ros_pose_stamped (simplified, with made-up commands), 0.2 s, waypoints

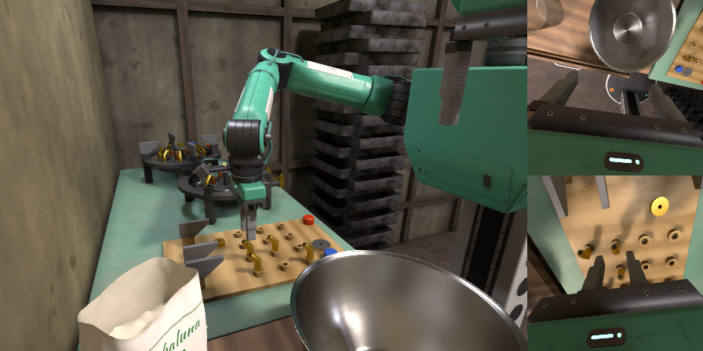R 622 -118 90, 0 0 -100, -8 -100 0, 34. L 507 278 377, 0 0 -100, 0 -100 0, 110. Base. Camera 828 445 420, -38 -87 -32, -92 40 0
right_pose: {position: {x: 0.6221, y: -0.1179, z: 0.0904}, orientation: {x: 0.999, y: -0.040, z: -0.002, w: 0.001}}
right_gripper: {position: 0.0335}
left_pose: {position: {x: 0.5069, y: 0.2783, z: 0.3770}, orientation: {x: 1.000, y: 0.000, z: -0.001, w: 0.001}}
left_gripper: {position: 0.1100}
base: {forward: 0.0000, left: 0.0000, turn_left: 0.000}

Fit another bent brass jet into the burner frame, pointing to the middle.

right_pose: {position: {x: 0.6213, y: -0.1186, z: 0.0766}, orientation: {x: 0.999, y: -0.039, z: -0.002, w: 0.001}}
left_pose: {position: {x: 0.5069, y: 0.2783, z: 0.3770}, orientation: {x: 1.000, y: 0.000, z: -0.001, w: 0.000}}
base: {forward: 0.0000, left: 0.0001, turn_left: 0.000}
